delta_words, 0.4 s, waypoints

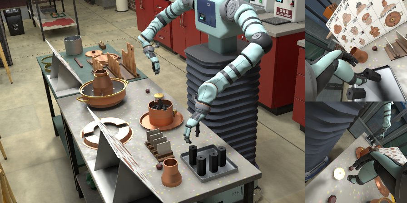R -38 787 2020, 0 100 -1, 38 -1 -92, 27, tips 13 20 104, 18 59 106, 4 59 105. L 106 806 1299, -1 100 0, 68 0 74, 45, tips 12 -11 105, 18 -69 106, 3 -69 105. Base. Camera 1687, -3 44 90, 100 7 0

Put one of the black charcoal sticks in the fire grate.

R right 0 open 1t500500500i500500500m500500500 L down 27 away 1 tipaway 0 close 1t500500500i500500499m500500500 B500500500
